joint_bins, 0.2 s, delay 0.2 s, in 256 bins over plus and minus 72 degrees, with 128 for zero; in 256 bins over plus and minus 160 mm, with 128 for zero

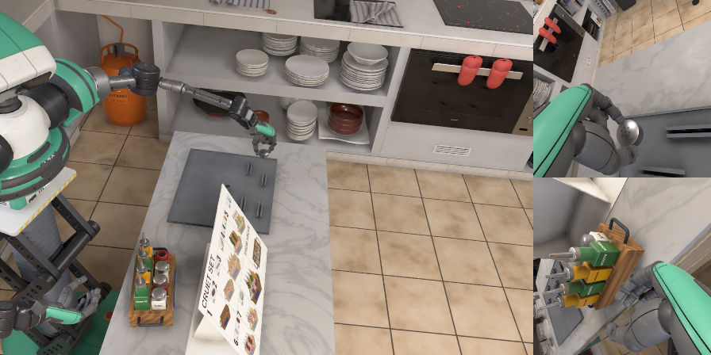R joints -52 67 24 126 121 -37 52, 322 -194 139, -2 100 -7, 68 -4 -74, 30, tips 15 24 125, 21 70 125, 4 69 125, -12 70 122, -28 72 109. L joints 45 69 -48 72 50 -56 48, 532 585 92, -1 1 -100, -76 -64 0, 17, tips 15 -25 124, 15 -69 125, 7 -44 64, -10 -40 57, -21 -41 52. Torso joints 348. Base. Camera 917 -818 1232, -19 73 -66, 94 32 9

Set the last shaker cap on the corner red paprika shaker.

128 128 128 128 128 128 128 80 128 128 128 128 128 128 128 128 128 128 128 128 128 128 128 127 133 130 144 131 123 131 5 128 128 128 128 128 128 128 128 128 128 127 127 128 128 128 128 128 128 128
